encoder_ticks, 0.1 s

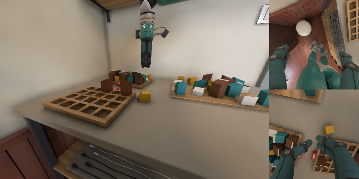R joints 115 75 -83 94 -77 88 78, 539 -270 947, 0 -1 -100, -83 55 -1, 10, tips 0 -13 145, 12 13 146, -12 14 146. L joints 125 91 -58 136 -51 101 11, 300 220 1074, 1 0 -100, 38 -93 0, 126, tips 0 75 145, 12 -74 147, -12 -74 147. Torso joints 408. Base. Head -26 20. Camera 183 -41 977, 85 -41 -34, -44 -90 0
3352,2900,1102,3121,1169,3045,2932,10,0,-13,145,12,13,146,-12,14,146,3468,3082,1388,3590,1470,3193,2179,126,0,75,145,12,-74,147,-12,-74,147,408,0,0,2048,1754,2275

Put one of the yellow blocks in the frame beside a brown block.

3351,2901,1101,3121,1169,3043,2933,2,0,-10,145,12,10,146,-12,9,146,3467,3082,1387,3590,1469,3193,2179,126,0,75,145,12,-74,147,-12,-74,147,408,0,0,2048,1754,2275
